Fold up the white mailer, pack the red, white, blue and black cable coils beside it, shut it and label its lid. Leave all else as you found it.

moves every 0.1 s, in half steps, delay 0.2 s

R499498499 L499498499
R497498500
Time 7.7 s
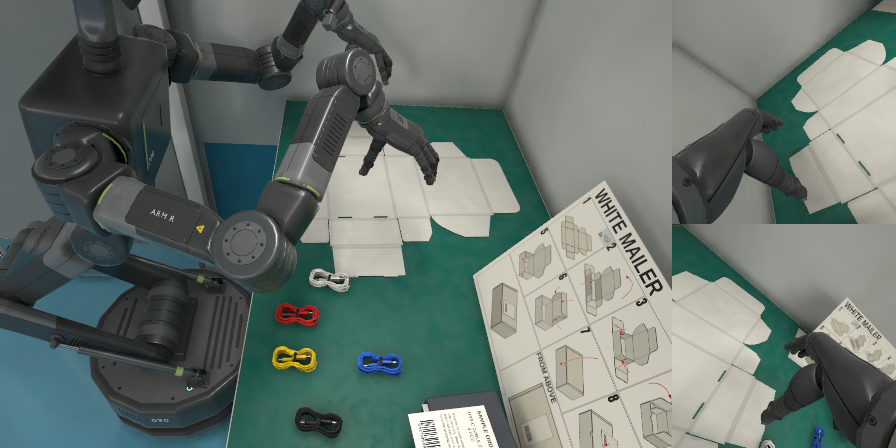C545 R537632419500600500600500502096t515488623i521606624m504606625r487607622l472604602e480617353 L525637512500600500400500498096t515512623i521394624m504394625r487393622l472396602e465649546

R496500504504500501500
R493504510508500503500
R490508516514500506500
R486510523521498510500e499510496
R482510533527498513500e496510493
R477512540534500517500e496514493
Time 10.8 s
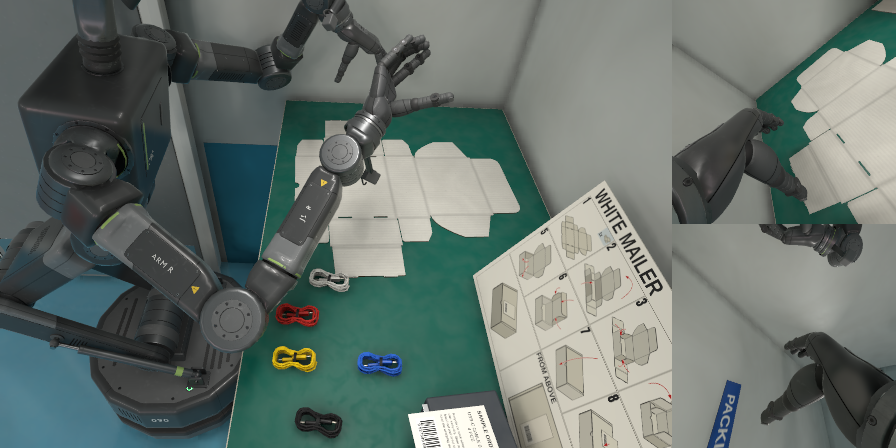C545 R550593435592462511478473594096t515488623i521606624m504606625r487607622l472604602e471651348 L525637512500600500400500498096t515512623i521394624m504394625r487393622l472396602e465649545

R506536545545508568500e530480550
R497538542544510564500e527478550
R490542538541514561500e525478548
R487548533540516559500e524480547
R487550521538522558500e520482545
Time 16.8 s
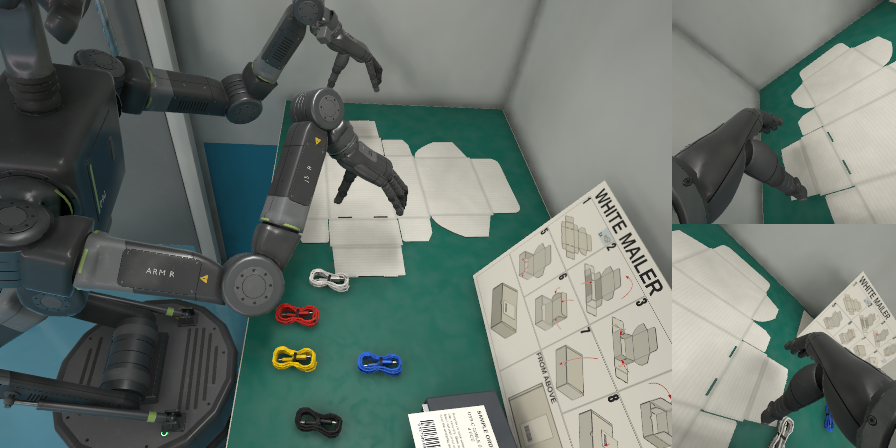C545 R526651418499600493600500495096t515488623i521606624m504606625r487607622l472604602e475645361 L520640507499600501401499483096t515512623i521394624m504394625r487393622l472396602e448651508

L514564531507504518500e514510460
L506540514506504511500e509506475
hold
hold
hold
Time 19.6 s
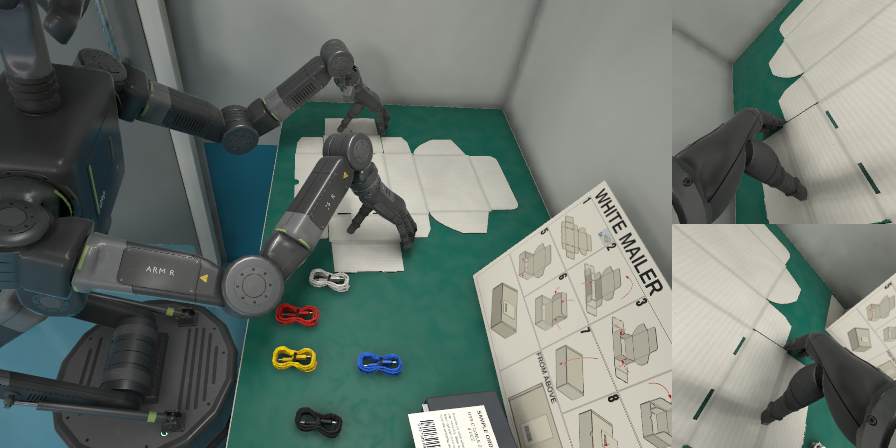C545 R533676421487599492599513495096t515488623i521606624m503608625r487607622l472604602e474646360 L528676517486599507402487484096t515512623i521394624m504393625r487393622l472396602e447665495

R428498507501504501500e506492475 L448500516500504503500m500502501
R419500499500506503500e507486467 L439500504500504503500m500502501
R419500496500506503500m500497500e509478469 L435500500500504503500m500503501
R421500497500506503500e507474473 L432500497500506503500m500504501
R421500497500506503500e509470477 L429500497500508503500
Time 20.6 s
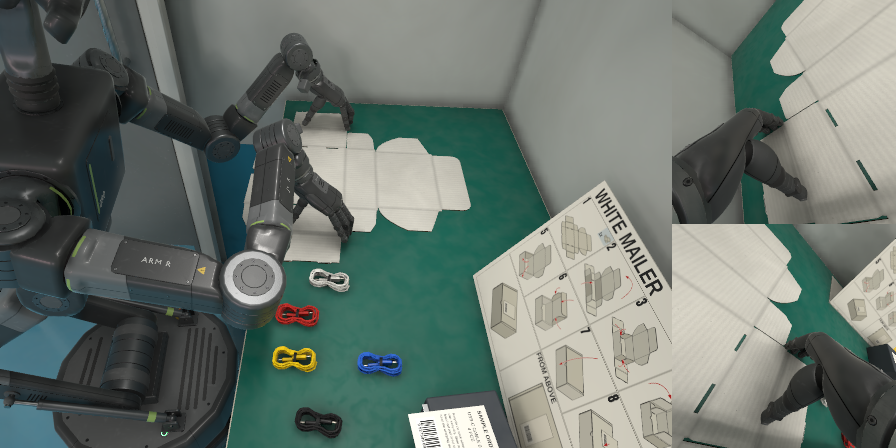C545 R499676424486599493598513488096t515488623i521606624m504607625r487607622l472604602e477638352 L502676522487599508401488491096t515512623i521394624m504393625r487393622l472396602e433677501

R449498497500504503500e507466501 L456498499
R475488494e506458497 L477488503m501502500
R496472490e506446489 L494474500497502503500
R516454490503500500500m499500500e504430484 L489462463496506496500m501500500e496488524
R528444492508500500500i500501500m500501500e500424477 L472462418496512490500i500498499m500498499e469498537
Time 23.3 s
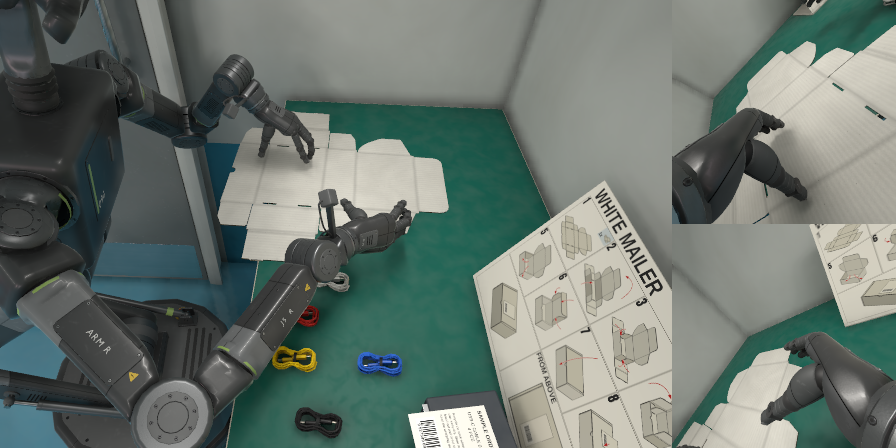C545 R529654417505531595600500494096t515488623i521604625m504607625r487607622l472604602e457649309 L479672480503600500401503513096t515512623i521398626m504393625r487393622l472396602e409680517

hold
hold
L497496500
R497486500e496502504 L496486499e496486507
R497470500e489500511 L496470499500500497500e492464514
R497452500501500499500e482492518 L499454499e489442517
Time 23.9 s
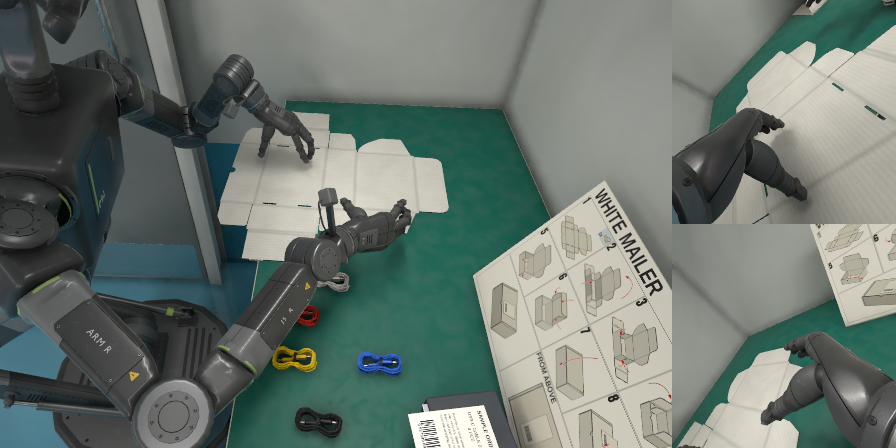C545 R529654418505531595600500494096t515488623i521604625m504607625r487607622l472604602e457649309 L479672480503600499401503513096t515512623i521398626m504393625r487393622l472396602e409680517

R496442499e480484520 L497444500e490432516
R499440499e482478521 L497440500e493430513
R499444499e484474521 L499444499e493434510
R499498501e500500500 L500498500500500500500
L500494500
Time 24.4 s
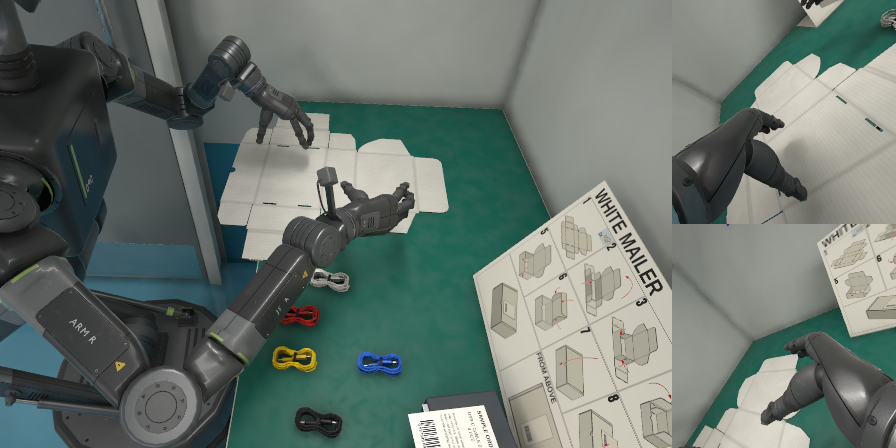C545 R529643417506530595600499494096t515488623i521604625m504607625r488607622l472604602e454646313 L479661479505600499401505513096t515512623i521398626m504393625r487393622l472396602e408667520

hold
R496500499
hold
hold
hold
B498500500
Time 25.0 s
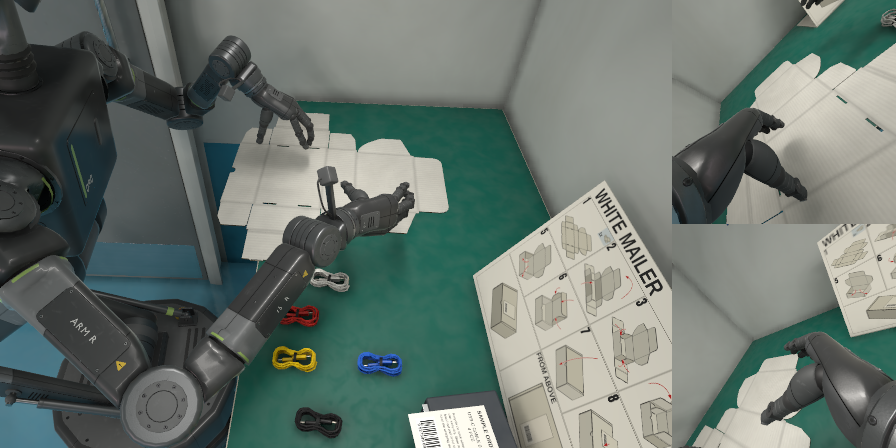C545 R528643418506530595600499494096t515488623i521604625m504607625r488607622l472604602e454646313 L478662479504600499401504513096t515512623i521398626m504393625r487393622l472396602e408667520

hold
hold
hold
hold
hold
hold
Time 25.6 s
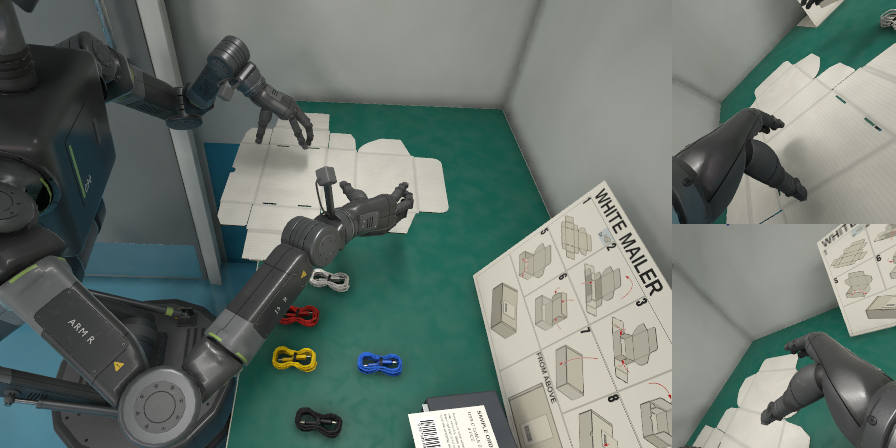C545 R528643418506530595600500494096t515488623i521604625m504607625r488607622l472604602e453646313 L478662479504600499401504513096t515512623i521398626m504393625r487393622l472396602e407667520

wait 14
Le507518476
Le513536451
Le517544435
Le520540432
Le520536432
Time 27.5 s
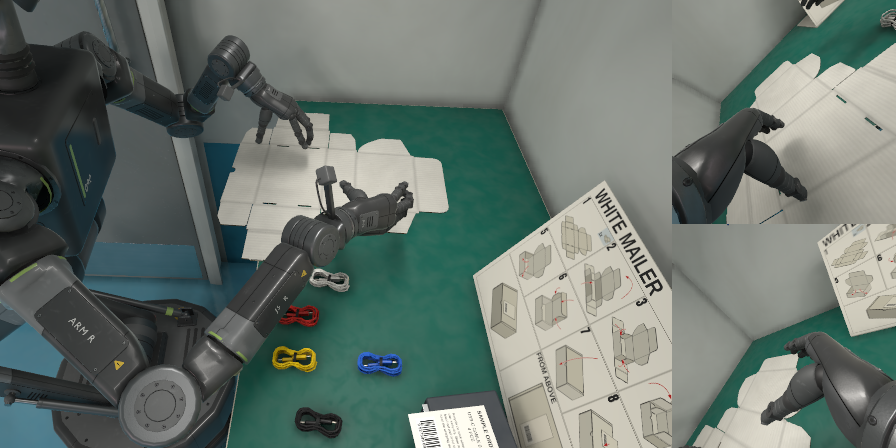C545 R528643418506531595600499494096t515488623i521604625m504607625r488607622l472604602e453646313 L478662479504600499401504513096t515512623i521398626m504393625r487393622l472396602e408670516

Le516524448
hold
hold
hold
R497496500 L497496500
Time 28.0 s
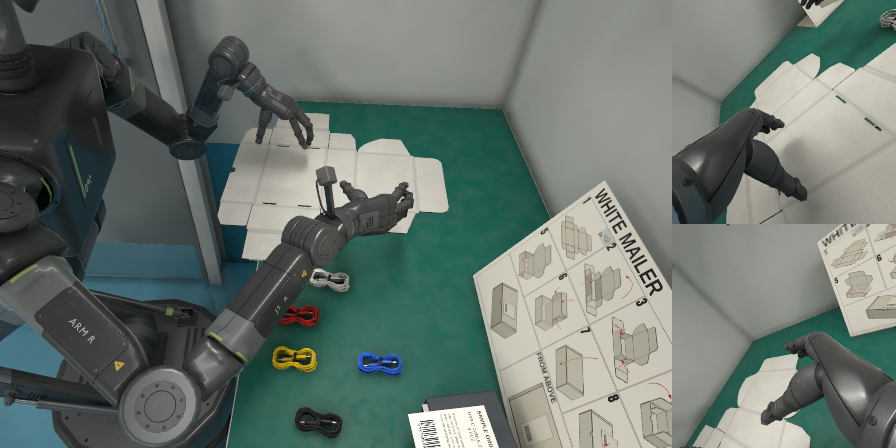C545 R528643418506530595600499494096t515488623i521604625m504607625r488607622l472604602e453646313 L478662479504600499401504513096t515512623i521398626m504393625r487393622l472396602e412677502

R497484500e492508511 L499484499e496482513
R497464500e486506523 L499466499e490458524
R497446500500500497500e480496531 L497448500500500497500e486436531
R496438499e482486533 L496440501e489428531
R497442500e484480530 L497442500e490430527
R500448500e484476527 L500450500e490434521
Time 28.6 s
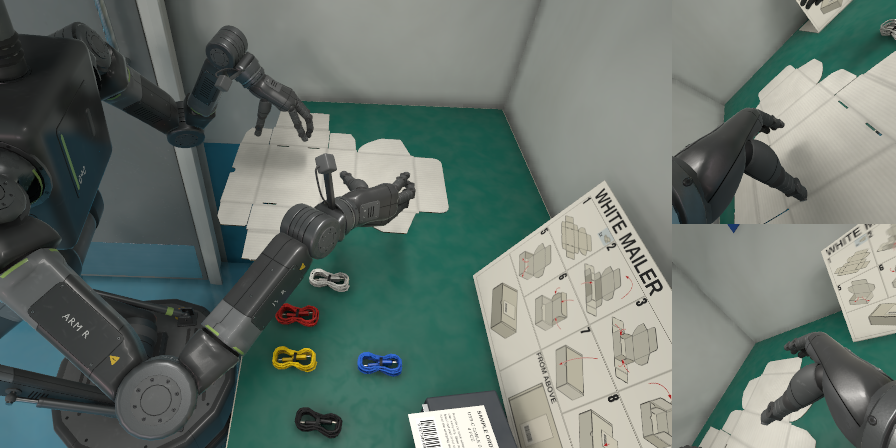C545 R528635418506530595600499494096t515488623i521604625m504607625r488607622l472604602e451647316 L478654479505600499401505513096t515512623i521398626m504393625r487393622l472396602e411670506

R500458500e484474524 L500458500e486440517
R499462499e483478525 L499460499e484440518
R499468499501500501500e482482527 L499466499500500500500e480442520
R500482500e483492528 L497480500e477452520
Re487502521 L497494500500500503500e484474516
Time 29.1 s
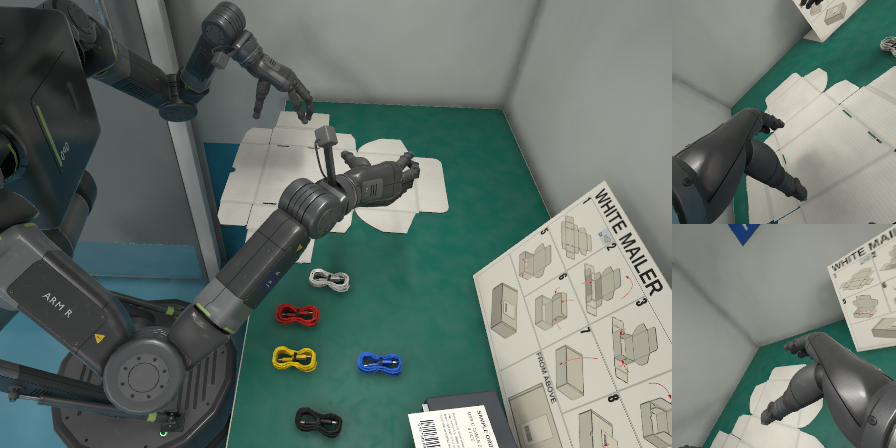C545 R528624418506530595600499494096t515488623i521604625m504607625r488607622l472604602e448641323 L478643479505600499401505513096t515512623i521398626m504393625r487393622l472396602e408654512

hold
R499498499 L500498500500500500500
hold
hold
L497496497 B498499501
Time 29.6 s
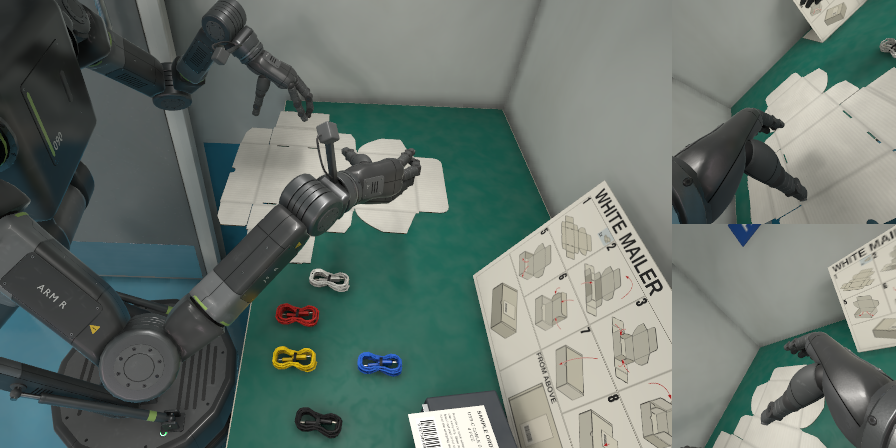C545 R528623418505530595600499494096t515488623i521604625m504607625r488607622l472604602e445641327 L478642479504600499401504513096t515512623i521398626m504393625r487393622l472396602e405648515

B488497503
B474494506
B463491508
B462491508
B472493506
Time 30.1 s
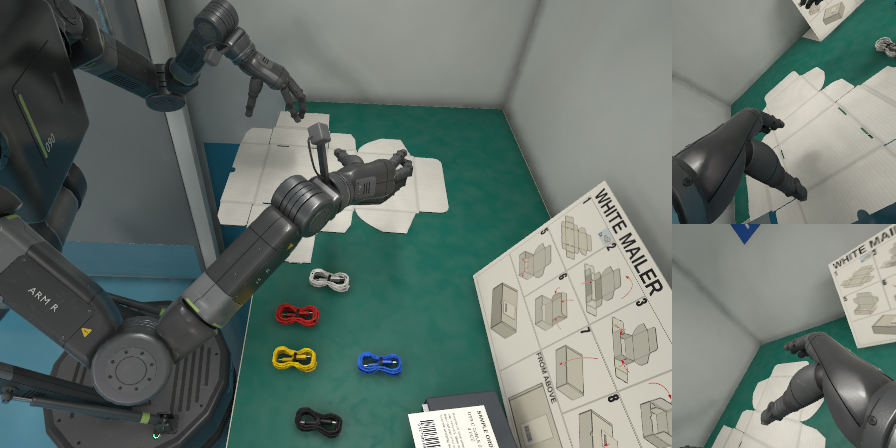C545 R522624418504530595600500496096t515488623i521604625m504607625r488607622l472604602e441641325 L471643478504600499401504512096t515512623i521398626m504393625r487393622l472396602e399648513

R508504500499500501500
R517508506
hold
hold
hold
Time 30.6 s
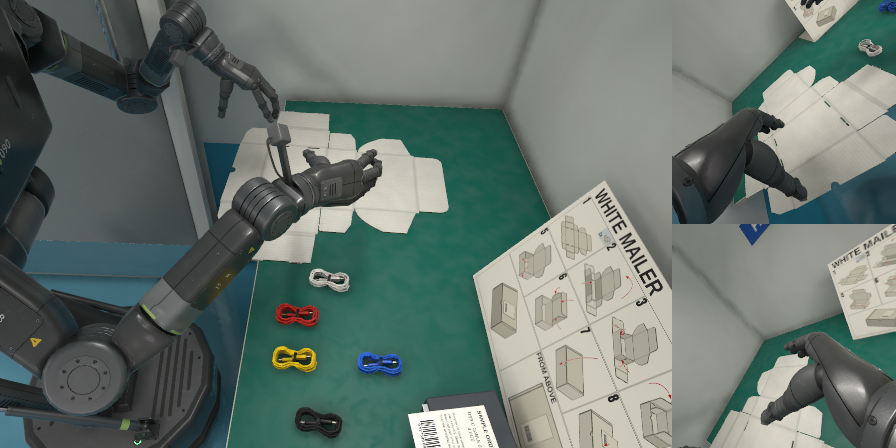C545 R512623416503531595600500497096t515488623i521604625m504607625r488607622l472604602e431640323 L460642476504600499401504511096t515512623i521398626m504393625r487393622l472396602e386648509

hold
hold
hold
hold
hold
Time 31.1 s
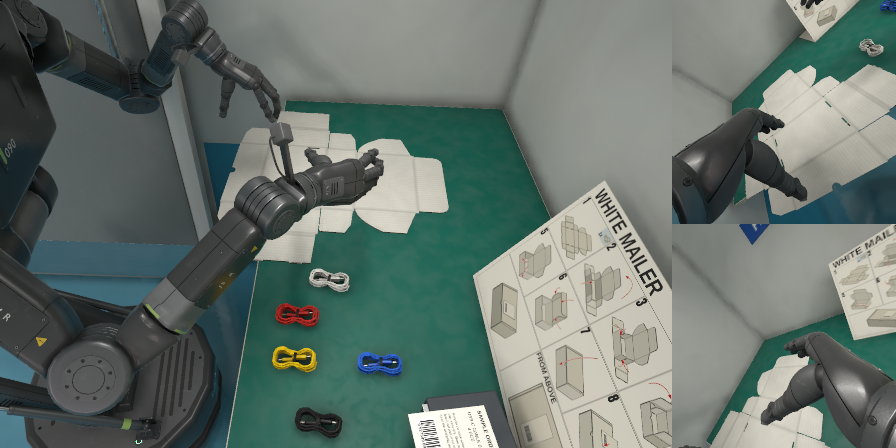C545 R511623416503531595600499497096t515488623i521604625m504607625r488607622l472604602e432640322 L460642476504600499401504511096t515512623i521398626m504393625r487393622l472396602e387648509

hold
hold
Le507516476
Le513530453
Le517536441
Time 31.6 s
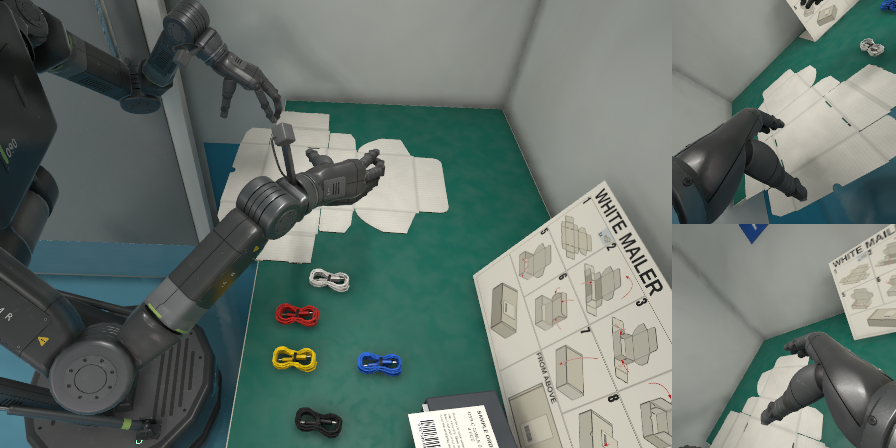C545 R512623416503531595600499497096t515488623i521604625m504607625r488607622l472604602e432640323 L460642476504600499401504511096t515512623i521398626m504393625r487393622l472396602e387648509

Le513526453
hold
hold
hold
R500548503 L500522503e476498518
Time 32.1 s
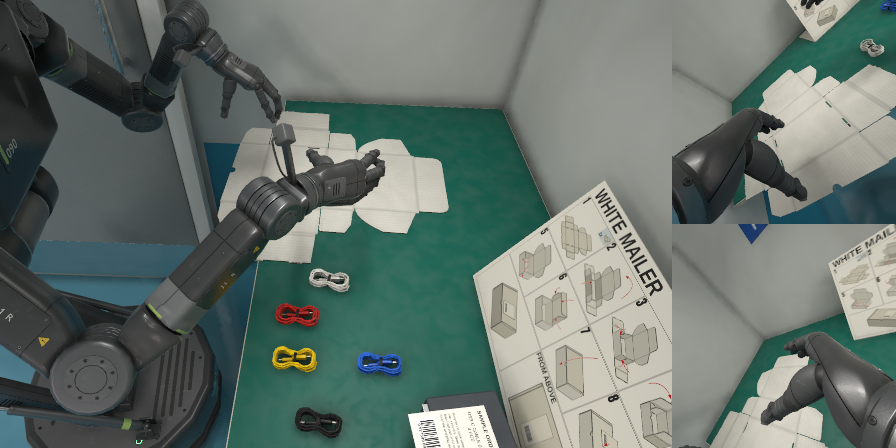C545 R512623416503531595600499497096t515488623i521604625m504607625r488607622l472604602e432640323 L460642476504600499401504511096t515512623i521398626m504393625r487393622l472396602e389654499

R504598504500502500500 L504548507500502500500e455502525
R506636508 L504566510
R507632507500504500500 L504564510500502500500
R507632507 L504562510
R506626506 L506562508500502500500
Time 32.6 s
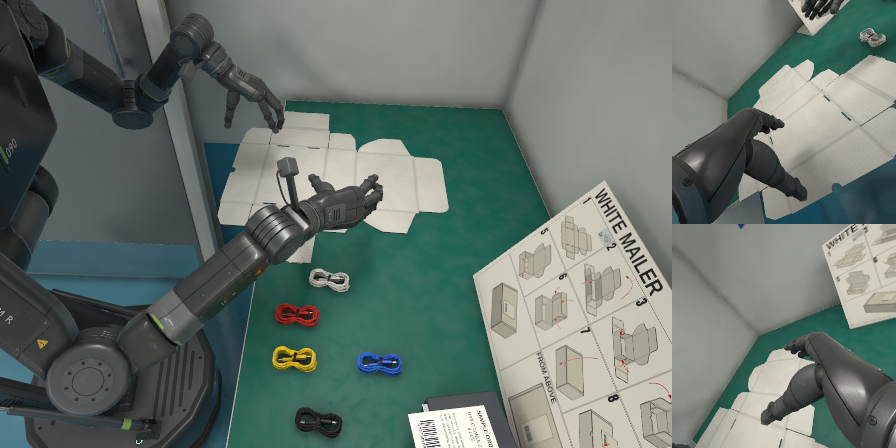C545 R513641417504531595600500496096t515488623i521604625m504607625r488607622l472604602e428645324 L461651477504600499401504512096t515512623i521398626m504393625r487393622l472396602e383655502

R504600504500502500500 L506564508
R503564500 L506564508500502500500
R500528500500502500500 L504564507
L504564507501502499500
L500556506501502493500
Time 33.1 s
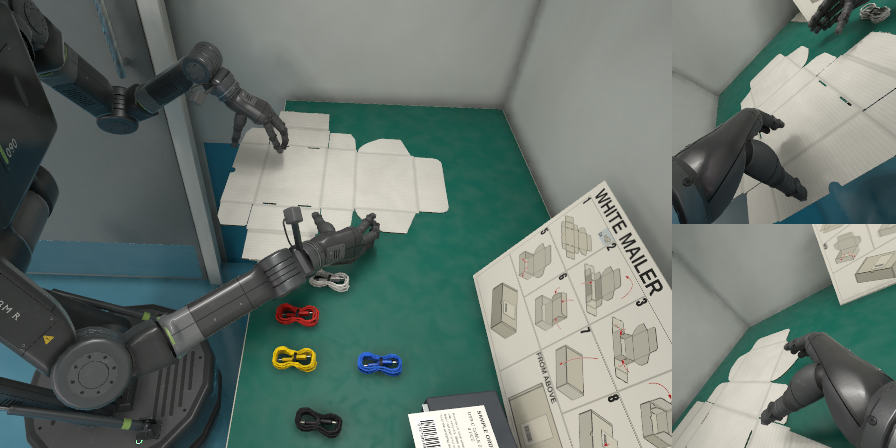C545 R514665418505531595600500495096t515488623i521604625m504607625r488607622l472604602e425649327 L463667480503600499401503513096t515512623i521398626m504393625r487393622l472396602e373658501

L499544504500502486500
L494530503497500477500
L493520501497500472500
L492514500499500467500
R500498500 L493512499500500466500
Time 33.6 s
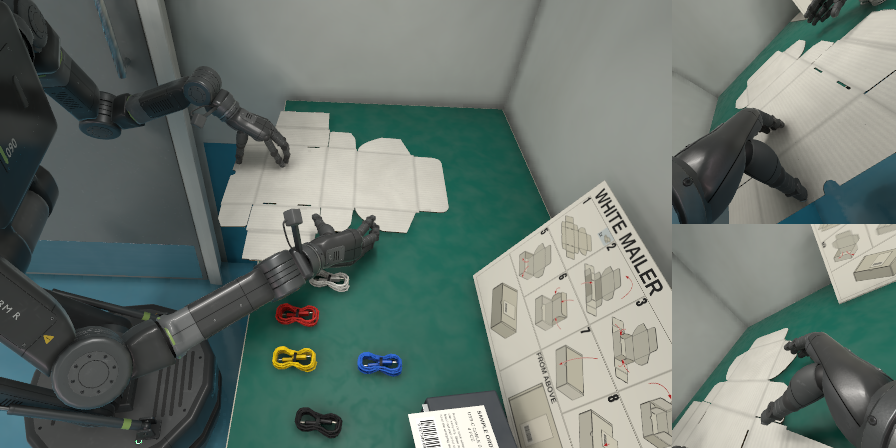C545 R514666418506531595600500494096t515488623i521604625m504607625r488607622l472604602e425649327 L464679481514599498402514514096t515513623i521398626m504393625r487393622l472396602e363661499

L493514499499500467500
L494514500499500467500
R500498511 L496514499497500472500
R501498527 L497512500499500479500
R504498550 L499508499499500487500m500502501
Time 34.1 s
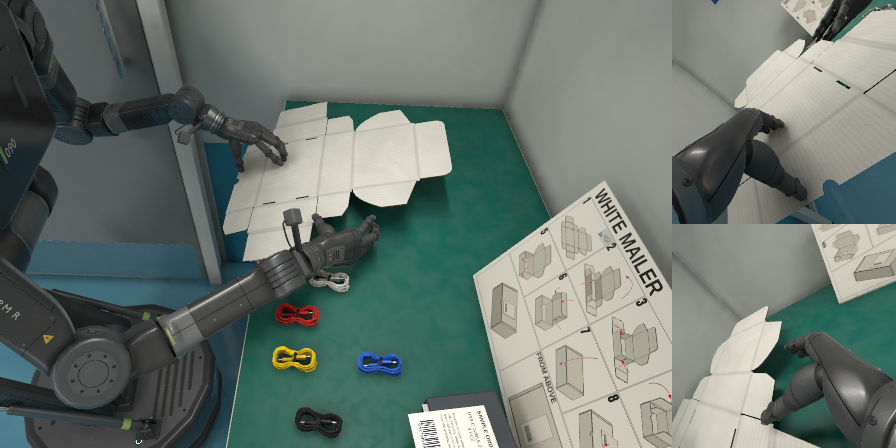C545 R514666418506531595600500494096t515488623i521604625m504607625r488607622l472604602e425649327 L463681481540592497409540514096t515512623i521398626m504393625r487393622l472396602e348663495

R506500565
R504500572
R504500566 L501502499500500506500
R503498542 L504496499501500518500
R501498518500498500500 L506492497501500530500m500503500
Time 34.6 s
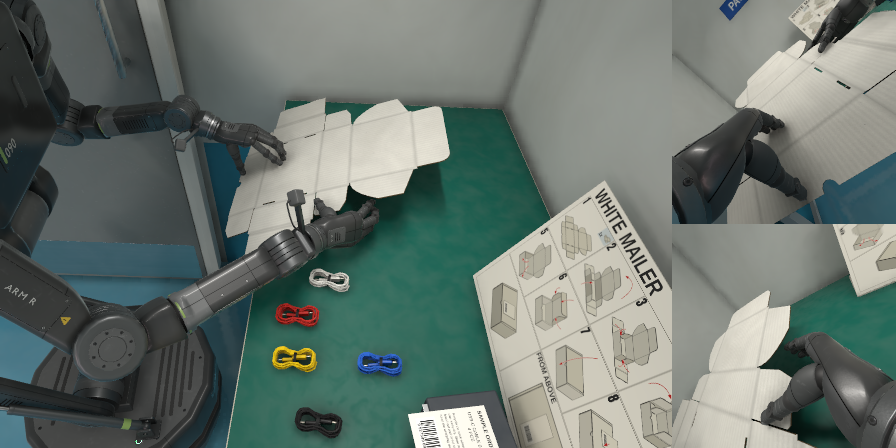C545 R515666432505531595600500494096t515488623i521604625m504607625r488607622l472604602e427650338 L463682481548588497413547514096t515512623i521398625m504393625r487393622l472396602e343662493

R500498503499492501500 L507488499501500538500e565502514
R501500496497484500500e537462472 L507490499501500541500
R501500493494476500500i501502499 L507492499503500540500
R503502489493470499500 L507496499503500537500
R499496493493464499500 L506502500501500533500m501502502
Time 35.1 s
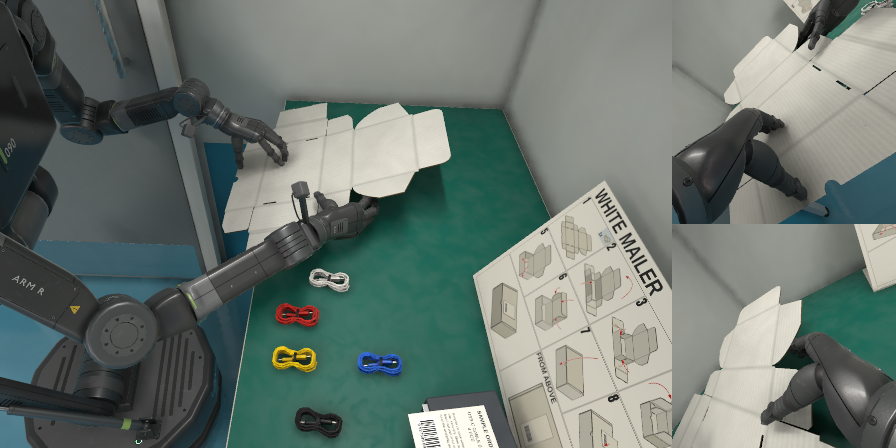C545 R515666436499532595600500501096t515488623i520605624m504607625r488607622l472604602e430647341 L463679481526597498404526514096t515512623i521398626m504394624r487393622l472396602e353663495

R496496493493462499500 L503512500501500530500
R483494503492462497500i502504499 L500522500501500524500
R467494513493466496500 L499528499500500517500m500501502
R450492524493468496500i502504499 L497532500
R441494528493470496500 L496528499m500501502
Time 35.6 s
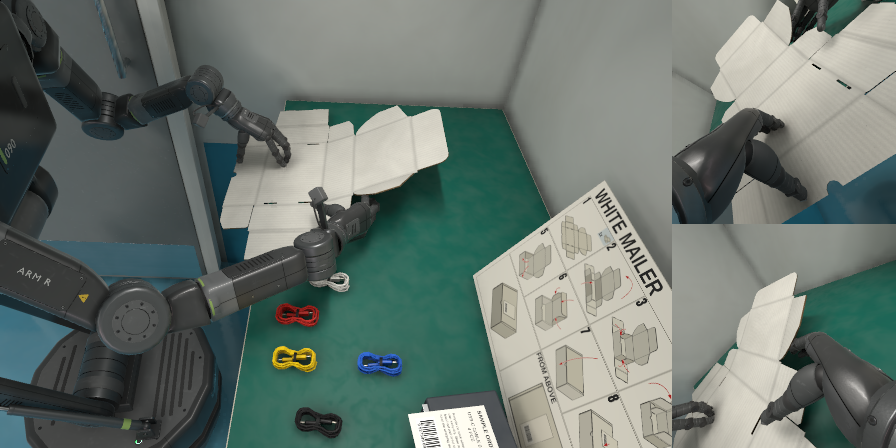C545 R512666434473538588596500529096t515488623i520606624m504607625r488607622l472604602e436642344 L464678481509600500401509514096t515512623i521398625m504394624r487393622l472396602e366661499

R436494527487472493500i503498501 Li501495498
R434496521477474489500i503495502 Li501494498
R434492515466474483500i502493503 Li501494498m500501503
R432490508458470477500i501492503 Li501494498
R439494504455468472500i501493503 Li500499499
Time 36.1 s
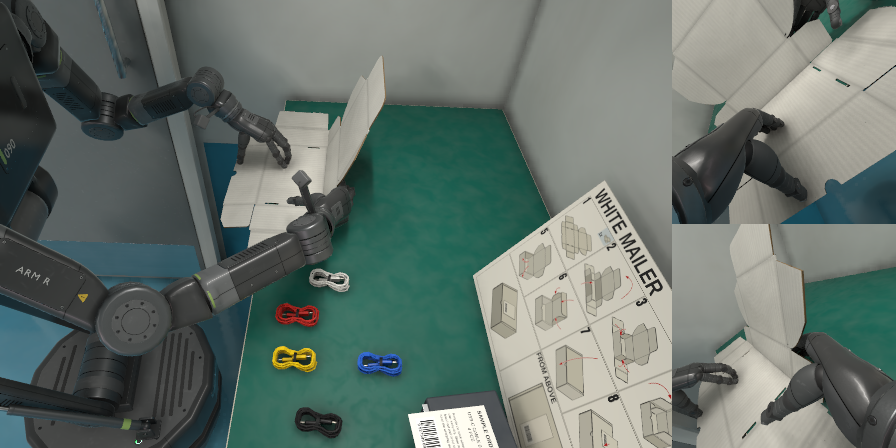C545 R498665438457549576587500550096t515488623i522611622m504607625r488607622l472604602e437641342 L464679481509600500401509514096t515513623i521396625m504394625r487393622l472396602e365661498

R449506503456468467500i501493503 Li500501500
R460514503459470465500i501493502 Lm500501502
R469520503463468463500
R480518500473476473500i500496501 Lm500501501
R492510500487486487500i499499500
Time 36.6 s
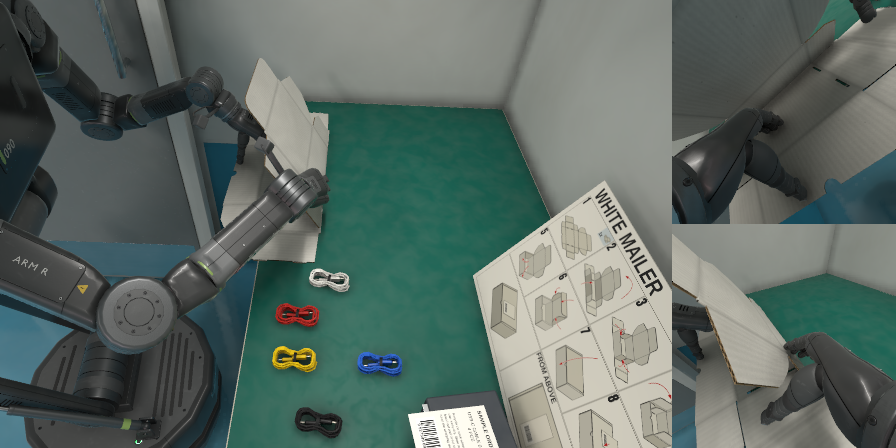C545 R486666437460581542572500569096t515488623i522603625m504607625r488607622l472604602e442632336 L464679481510600500401510514096t515512623i521394624m504394626r487393622l472396602e365661498

Ri499501500 Lm500501501
Ri499501500
Ri499501499
R504502501500502503500t500502501i499497501m500497501r500498500l500499501
R520496503514512517500t500507501i500491500m500491500r500492500l500495503
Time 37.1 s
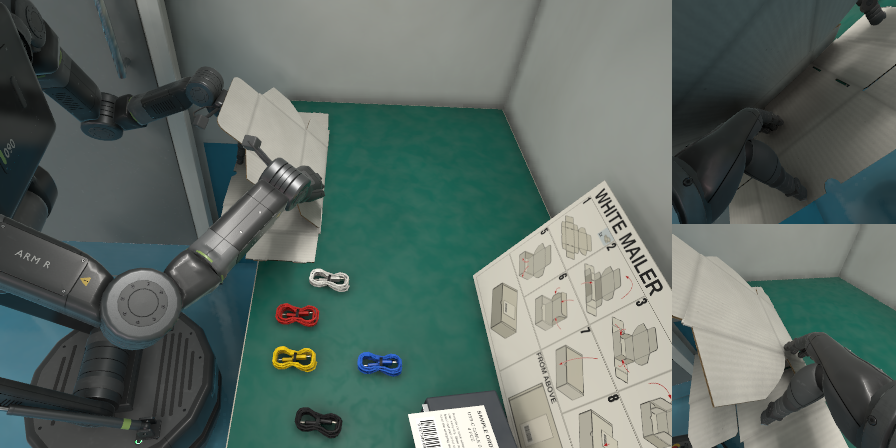C545 R484668437464588532566500575096t515488623i521604625m504607625r488607622l472604602e444629337 L464679481509600500401509514096t515512623i521394624m504393625r487393622l472396602e365661498

R540488506528522534500t500512501i500486501m500488500r500488500l500492504
R557488506541530544500t500514501i500487500m500489500r500488500l500492504
R564492510544532541500i500501500m500490500r500490500l501492504 Lt501501500
R571506509545532534500m500495500r500495500l501494503
R569516507541528527500i500506500m500496500r500497500l500497501
